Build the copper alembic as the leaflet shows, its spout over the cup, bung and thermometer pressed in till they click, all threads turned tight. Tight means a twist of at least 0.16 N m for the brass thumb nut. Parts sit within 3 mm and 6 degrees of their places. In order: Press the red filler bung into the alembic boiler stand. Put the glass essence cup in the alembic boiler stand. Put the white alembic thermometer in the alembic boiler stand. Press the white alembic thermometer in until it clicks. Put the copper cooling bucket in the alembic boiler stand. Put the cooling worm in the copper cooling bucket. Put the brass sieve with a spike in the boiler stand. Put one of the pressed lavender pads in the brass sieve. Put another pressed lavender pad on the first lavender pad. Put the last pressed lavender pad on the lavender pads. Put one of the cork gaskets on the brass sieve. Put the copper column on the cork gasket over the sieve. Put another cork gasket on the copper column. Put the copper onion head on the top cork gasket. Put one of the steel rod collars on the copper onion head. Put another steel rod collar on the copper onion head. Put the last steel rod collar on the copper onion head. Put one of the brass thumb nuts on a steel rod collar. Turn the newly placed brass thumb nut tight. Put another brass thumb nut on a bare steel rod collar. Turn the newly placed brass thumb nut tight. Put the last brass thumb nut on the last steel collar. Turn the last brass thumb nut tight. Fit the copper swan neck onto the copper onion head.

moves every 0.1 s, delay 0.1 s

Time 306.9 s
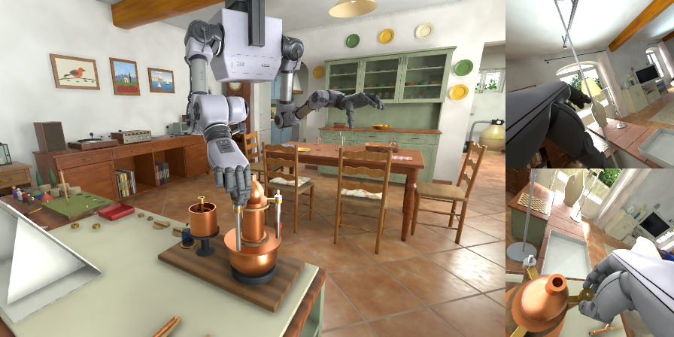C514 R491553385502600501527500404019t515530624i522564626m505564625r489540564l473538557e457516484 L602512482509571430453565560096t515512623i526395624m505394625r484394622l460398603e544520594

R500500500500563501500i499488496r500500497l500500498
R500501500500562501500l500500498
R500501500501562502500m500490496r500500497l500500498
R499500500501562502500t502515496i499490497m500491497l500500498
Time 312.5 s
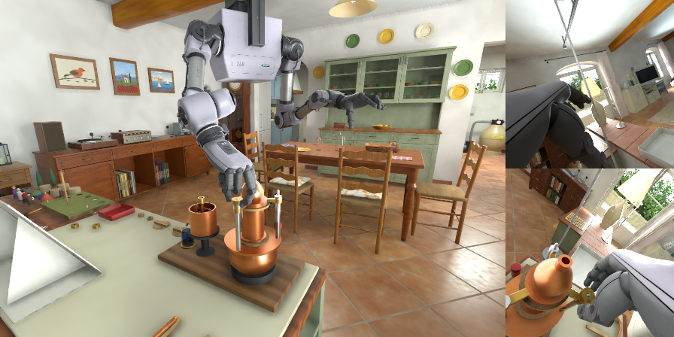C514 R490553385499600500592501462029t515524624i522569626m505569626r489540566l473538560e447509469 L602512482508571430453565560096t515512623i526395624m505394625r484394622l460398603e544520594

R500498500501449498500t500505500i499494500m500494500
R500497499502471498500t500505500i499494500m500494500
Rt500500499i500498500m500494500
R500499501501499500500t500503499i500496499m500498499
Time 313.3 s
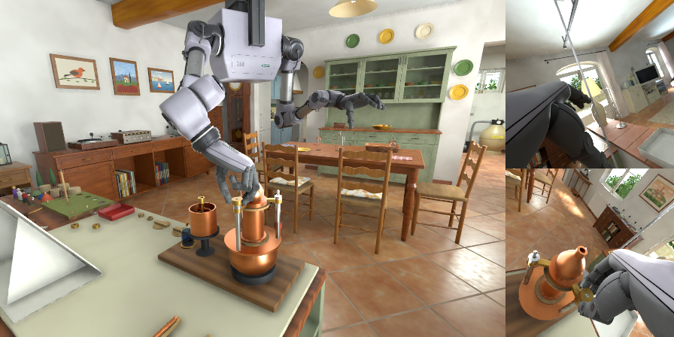C514 R490553385500600500600500508020t515528625i522563626m505562626r489540564l473538557e451499458 L602512482508571430453565560096t515512623i526395624m505394625r484394622l460398603e544520594

R500500500500511500500r500500497l500500498
R499501501500535501500l500500498
R499501501500554501500t502513497m500495498r500500497l500500498
R500501501500562500500t503513497l500500498
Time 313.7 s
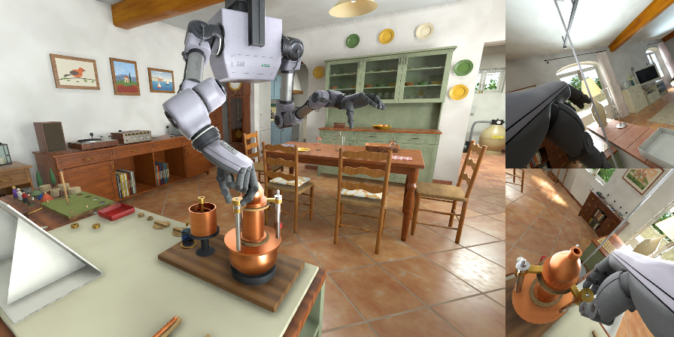C514 R491553385499600501594501467019t512528624i522562625m505563625r489540560l473538555e447508468 L602512482508571430453565560096t515512623i526395624m505394625r484394622l460398603e544520594

R499500499499563500500t506515497i499492498m500492497r500501497l500501498
R499500499499561500500t508517496m500490496l500501498
R499500499499562500500t506517495i499491497r500501498l500501498
R498501499499563501500t507517495r500501498
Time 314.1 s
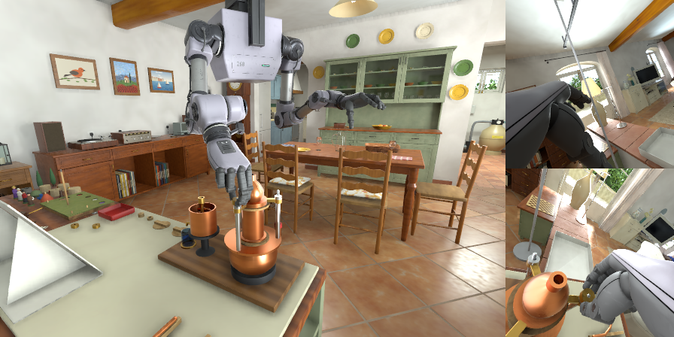C514 R491553385502600501533501406019t514529624i522562625m505564626r488541557l473539552e457516483 L602512482509571430453565560096t515512623i526395624m505394625r484394622l460398603e544520594

R497501499500562502500t505517495m500489496l500501499
R499500500500562502500
R498501500500563502500
R499501500500563501500
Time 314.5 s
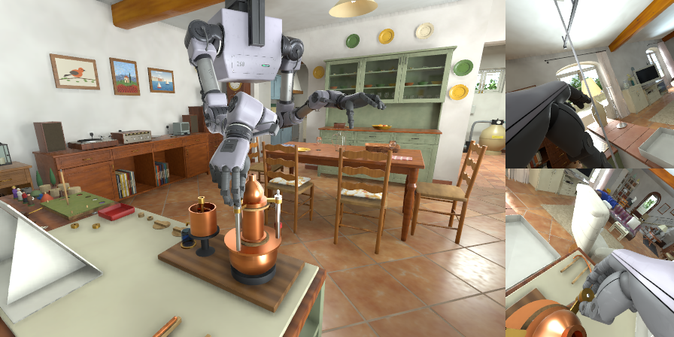C514 R491553384501600500448501415019t513529624i522562625m505563626r488542556l472540551e474512482 L602512482509571430453565560096t515512623i526395624m505394625r484394622l460398603e544520594

R499500501500561501500t504510498i500495499m500494498
R499500501500558501500t501501500i500499500m500499500
R499500501501545501500t500499500i500501500m500501500
R500500501501507500500i500501500
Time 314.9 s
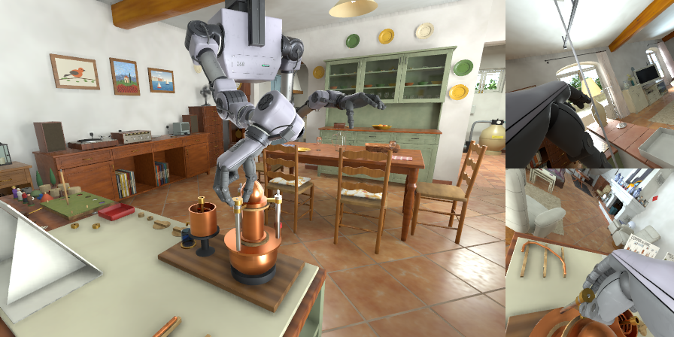C514 R490553384500600499405500470021t512527625i522563626m505564626r488542556l472540551e482501470 L602512482509571430453565560096t515512623i526395624m505394625r484394622l460398603e544520594

R500500500501468500500t501500500
R499502503500446500500t500499500i500501500m500500499
R500500501500439500500t500496500i500504500m500504500
R500499500499438500500t501497500i500505500m500506500r500499504l500499504
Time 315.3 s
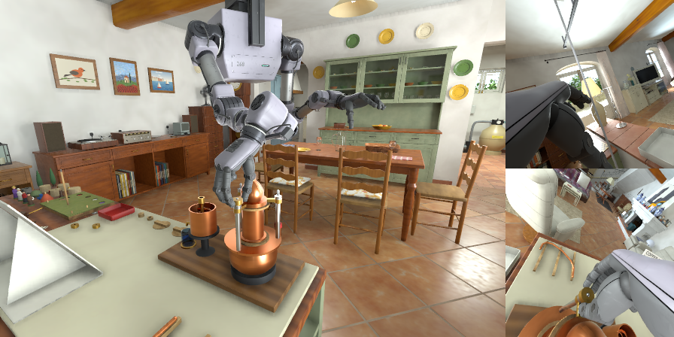C514 R490554385500600501434501425025t513526624i522566626m505566626r488542556l472540551e476509479 L602512482508571430453565560096t515512623i526395624m505394625r484394622l460398603e544520594

R500499500499437500500m500504500r500498506l501498505
R499499500499437499500t501500500i500502500r500498508l501498506
R500499499499436499500l500499504
R500498499499437499500t501501500i500499500r500500504l500500503
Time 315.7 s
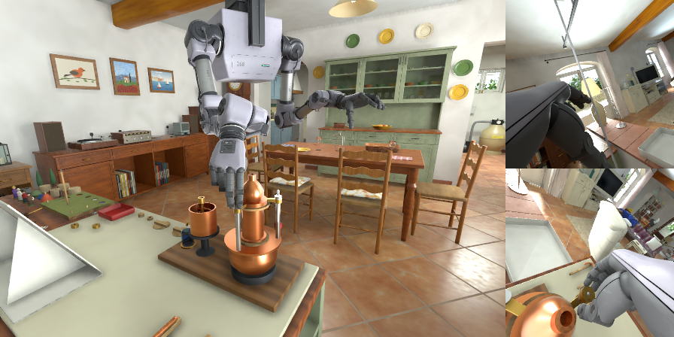C514 R490554385499600501517501401031t514524625i523570626m505570626r489540564l473537558e460516484 L602512482508571430453565560096t515512623i526395624m505394625r484394622l460398603e544520594

R500498500500437499500
R500498500500437499500
R500498499500438498500t500502500i500497500m500498500
R500498499500437498500t500505500i499494500m500495500
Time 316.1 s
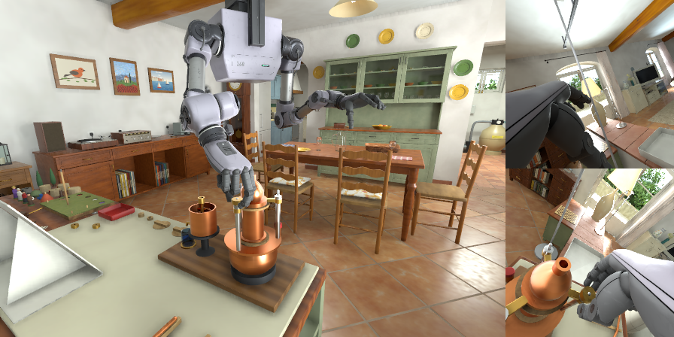C514 R490554385498600501588502452029t515525625i522569626m505569626r489540566l473538559e447510472 L602512482508571430453565560096t515512623i526395624m505394625r484394622l460398603e544520594

R500497499500443498500t500505500i499494500m500494500
R501497499500482498500t500505500i499493500m500494500
R500498500500529499500t500501499i500497499m500499499
R500501502500555500500t500509497i500495498m500498498r500500499
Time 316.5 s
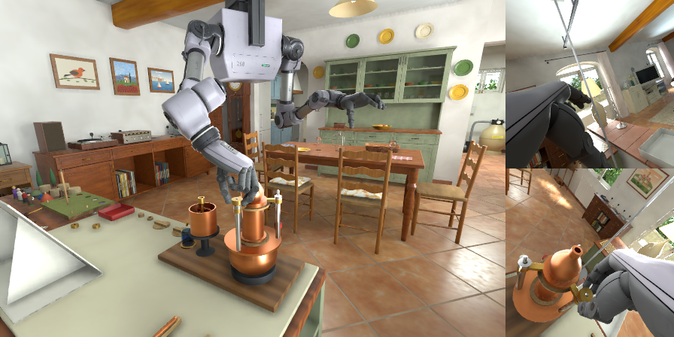C514 R490553384499600500599501485022t515527625i522565627m505563626r489540566l473538559e449503462 L602512482508571430453565560096t515512623i526395624m505394625r484394622l460398603e544520594

R500500500500561499500t502514496i499492497m500495497r500500497l500500497
R500499499499562499500t502517495i499490497m500490496
R499499499499562500500t504517496r500500497
R500499499499562501500m500491497r500500497l500500498
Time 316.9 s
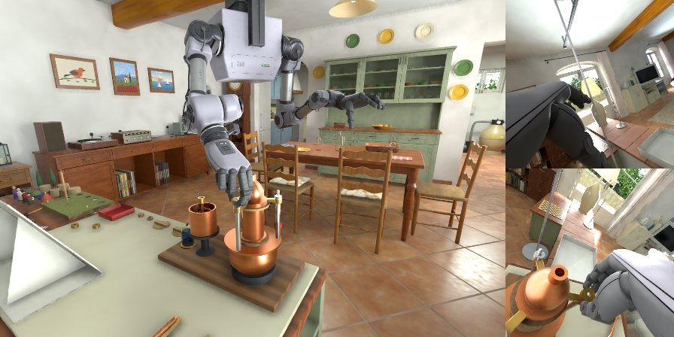C514 R491554385501600501543501410019t511530624i522563625m505565625r489540563l473538556e454515482 L602512482509571430453565560096t515512623i526395624m505394625r484394622l460398603e544520594

R499500498499562501500t507516496l500500498
R499500499499562501500t507516495r500500497l500500498
R499500500500562502500t507517495m500492497l500501498
R500500500500562501500t509517495m500493497r500501497l500501498
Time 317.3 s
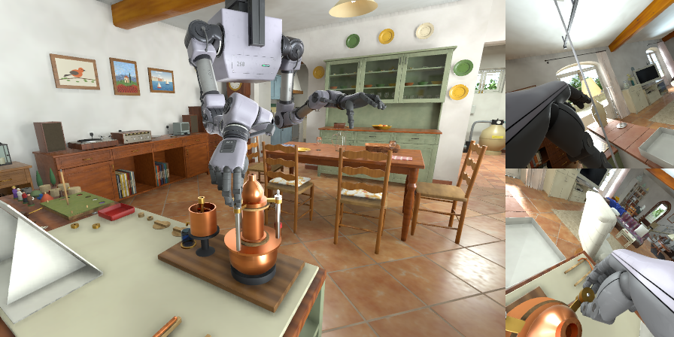C514 R490554385501600500458501409019t511529624i522564626m505562624r489540559l473538554e471513483 L602512482508571430453565560096t515512623i526395624m505394625r484394622l460398603e544520594

R501499499500563501500t507514496i499492497m500496498
R501499499500560501500t502505499i500497499m500499500r500500501l500499500
R501499498500556501500t500499500i500501500m500501500l500499501
R499499500500541501500
